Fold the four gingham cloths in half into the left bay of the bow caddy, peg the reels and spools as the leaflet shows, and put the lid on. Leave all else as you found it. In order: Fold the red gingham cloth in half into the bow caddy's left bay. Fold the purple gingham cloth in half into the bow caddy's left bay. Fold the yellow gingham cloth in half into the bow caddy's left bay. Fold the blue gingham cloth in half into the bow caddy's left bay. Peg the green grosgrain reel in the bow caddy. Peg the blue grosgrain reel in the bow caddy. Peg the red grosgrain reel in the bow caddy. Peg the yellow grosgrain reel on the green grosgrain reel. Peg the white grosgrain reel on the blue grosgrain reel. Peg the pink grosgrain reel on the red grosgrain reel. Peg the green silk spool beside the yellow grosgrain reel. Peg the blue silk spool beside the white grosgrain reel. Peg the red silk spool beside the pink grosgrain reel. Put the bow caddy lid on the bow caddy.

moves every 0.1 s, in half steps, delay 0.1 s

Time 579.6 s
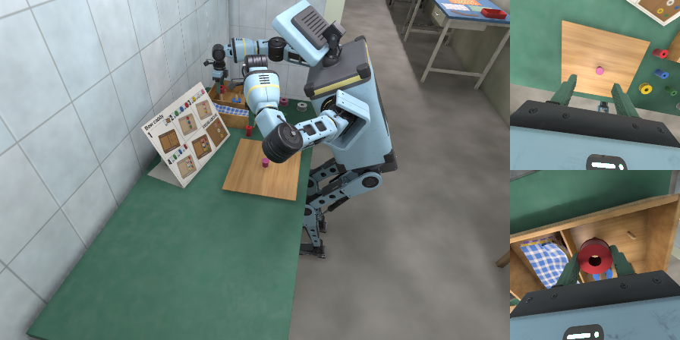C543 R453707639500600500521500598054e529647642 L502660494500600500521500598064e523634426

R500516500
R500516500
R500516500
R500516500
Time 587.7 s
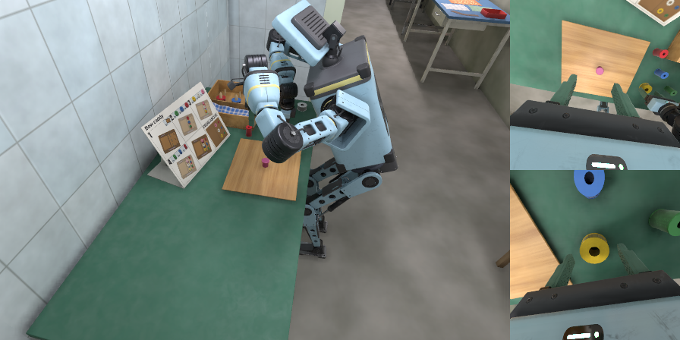C543 R541719562500600500521500598080e527634632 L502660494500600500521500598064e523634426

R500524500
R500522500
R500518500
R500512500
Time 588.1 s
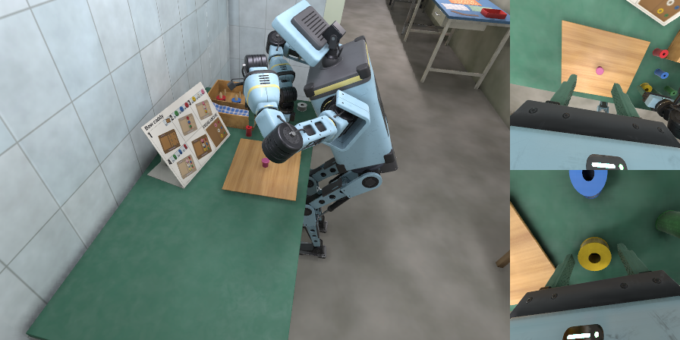C543 R541725562500600500521500598080e527637631 L502660494500600500521500598064e523634426

hold
hold
hold
R500500500500500500495
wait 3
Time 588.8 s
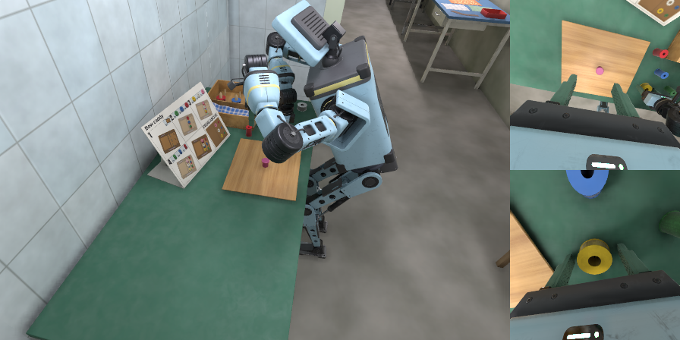C543 R540726562500600500521500598080e526637630 L502660494500600500521500598064e523634426

hold
R500500500500500500495
hold
R500500500500500500495
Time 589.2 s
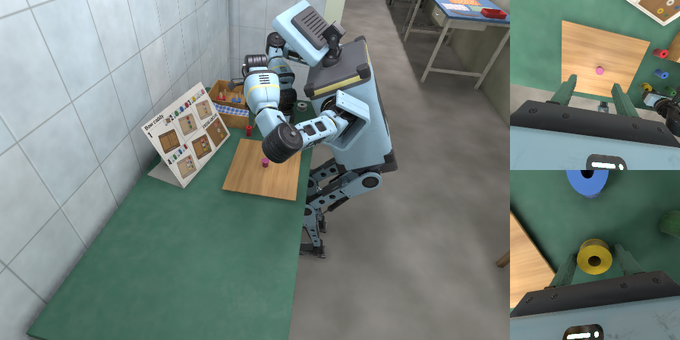C543 R540726562500600500521500598070e526637630 L502660494500600500521500598064e523634426

hold
R500500500500500500495
hold
R500500500500500500495
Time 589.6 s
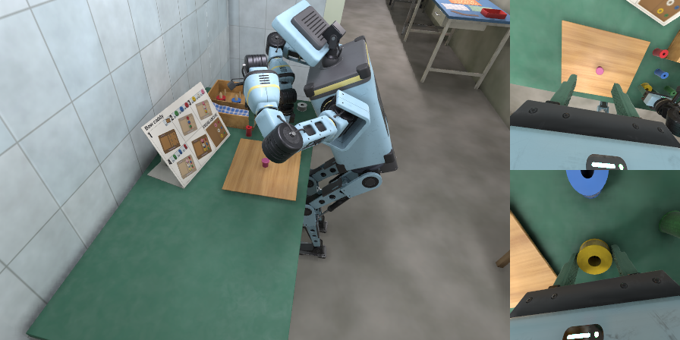C543 R540726562500600500521500598060e526637630 L502660494500600500521500598064e523634426

hold
R500500500500500500495
hold
R500500500500500500495
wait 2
R500490500
R500478500
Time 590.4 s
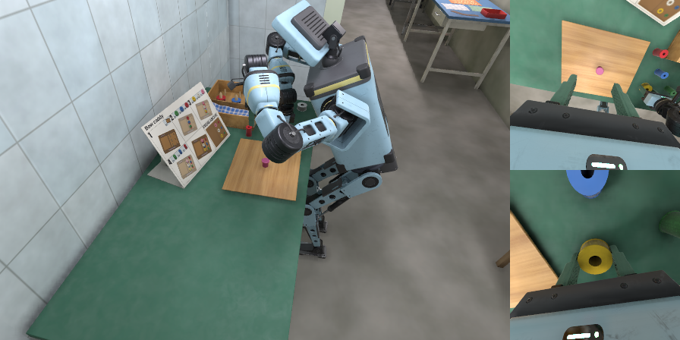C543 R540725562500600500521500598054e527637631 L502660494500600500521500598064e523634426

R500466500
R500458500
R500452500
R500448500e512462512
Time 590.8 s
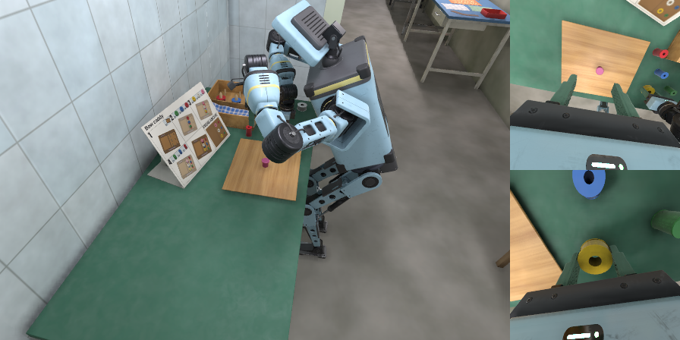C543 R541717562500600500521500598054e528631633 L502660494500600500521500598064e523634426

R500446500e513462513
R500446500e513468513
R496448506e517468516
R490452516
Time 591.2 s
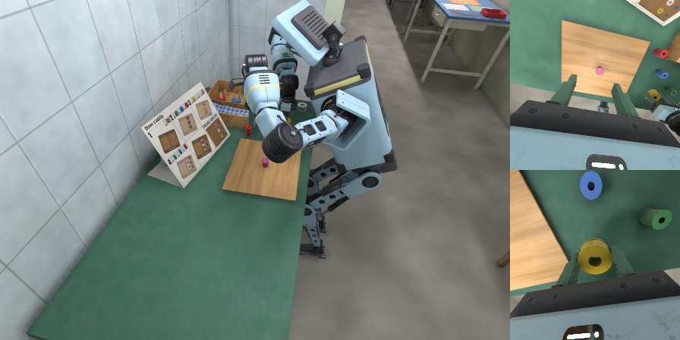C543 R540705563500600500521500598054e532623635 L502660494500600500521500598064e523634426

R478460536
R463470556
R455480567498500501500
R453488572
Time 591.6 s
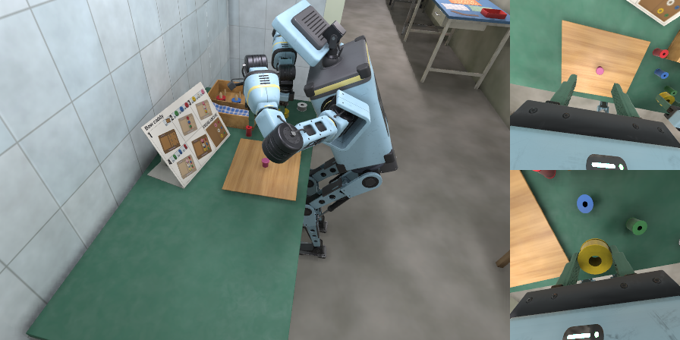C543 R535697572500600500521500598054e539622649 L502660494500600500521500598064e523634426

R455492571
R455492571e541504556
R455490571
R453490572
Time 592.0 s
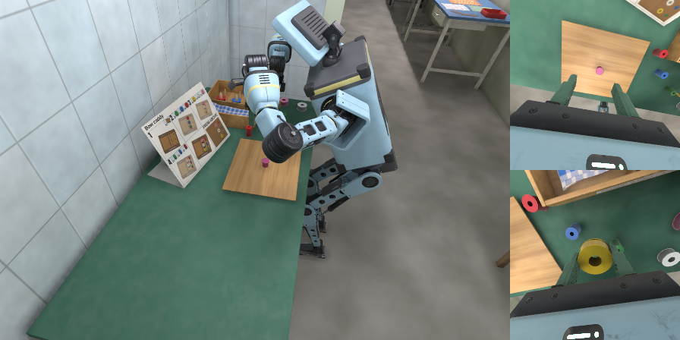C543 R524695588500600499521501598054e548624662 L502660494500600500521500598064e523634425

R453490572
R454490574
R453490572
R453490572
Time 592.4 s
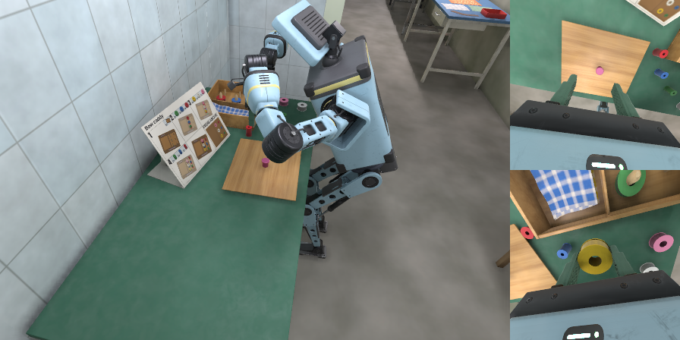C543 R514693604501600500521500598054e555628670 L502660494500600500521500598064e523634426

R453490572501500502500e527504522
R454492570e521500516
R457490566
R461492562
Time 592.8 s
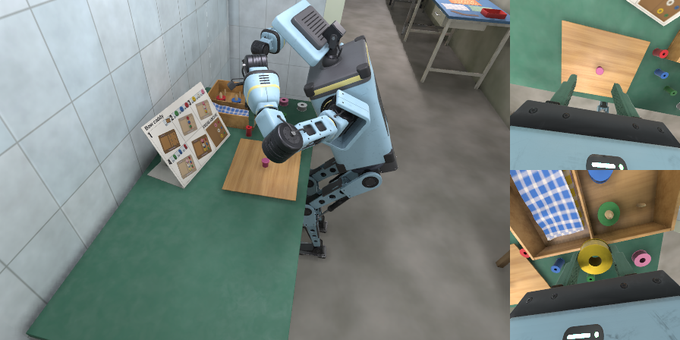C543 R504691620500600500521500598054e560629674 L502659494500600500521500598064e523634426

R469494549
R478496536
R487496520
hold
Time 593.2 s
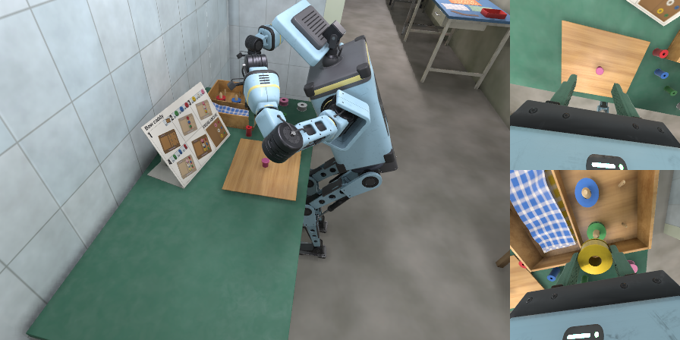C543 R498689630500600500521500598054e561630675 L502660494500600500521500598064e523634425

hold
hold
hold
R500508500
R500518500
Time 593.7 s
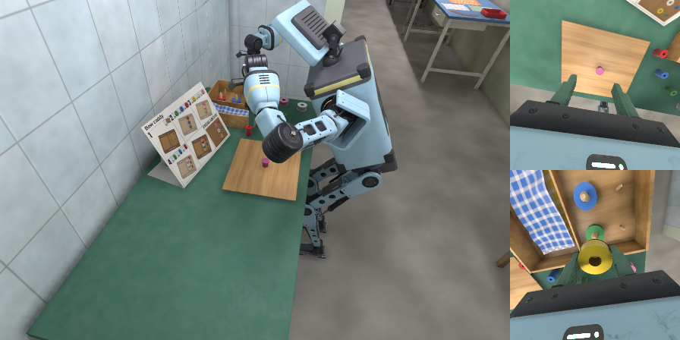C543 R498690630500600500521500598054e560630675 L502660494500600500521500598064e523634426

R500528500
R500532500
R498538501
R497540499
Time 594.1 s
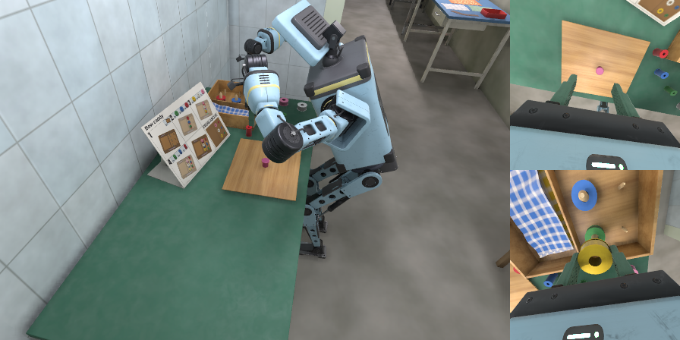C543 R498697630500600500521500598054e560634676 L502660494500600500521500598064e523634426

R497542499e496512500
R497540499e495508498
R500532500
R500524500
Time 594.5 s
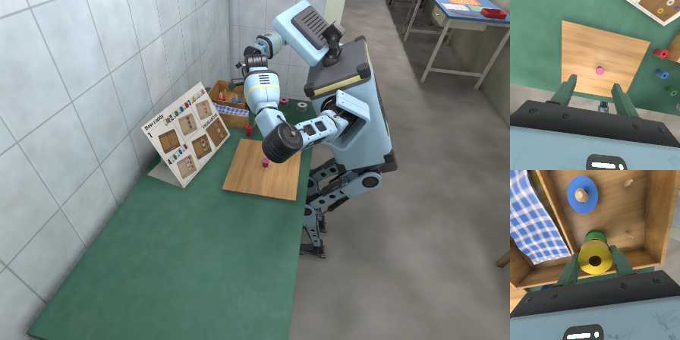C543 R497705630500600500521500598054e558636675 L502660494500600500521500598064e523634426

R500520500
R500518500
R500516500
R500516500
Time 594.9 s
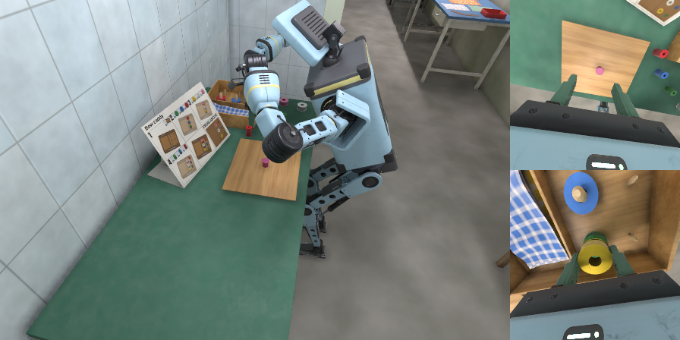C543 R497709630500600500521500598054e558638675 L502660494500600500521500598064e523634426

R500516500
R500514500
R500510500
R500508500
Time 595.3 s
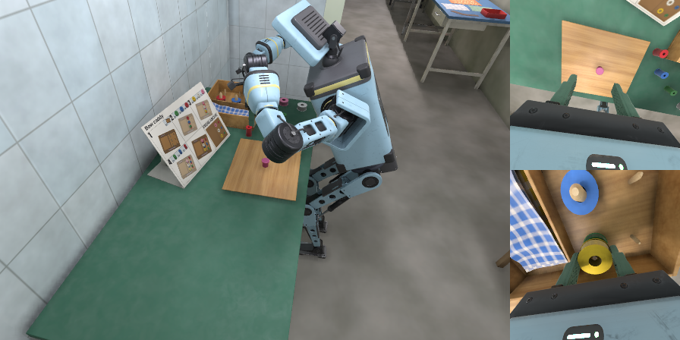C543 R497712630500600500521500598054e557640675 L502660494500600500521500598064e523634426

hold
hold
hold
R500508500
R500514500
